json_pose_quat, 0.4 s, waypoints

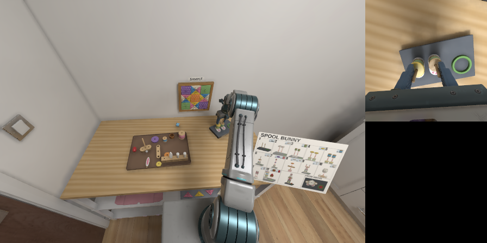R 710 -203 853, 13 4 -99, 29 -96 0, 50. Base. Camera 6 143 1562, 71 -5 -70, -7 -100 0
{"arm": {"position": [0.710, -0.203, 0.853], "rotation": [0.009, -0.987, -0.148, -0.065], "gripper": 0.050}, "base": [0.000, 0.000, 0.000]}

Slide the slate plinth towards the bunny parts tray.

{"arm": {"position": [0.710, -0.154, 0.856], "rotation": [0.008, -0.995, -0.074, -0.065], "gripper": 0.043}}
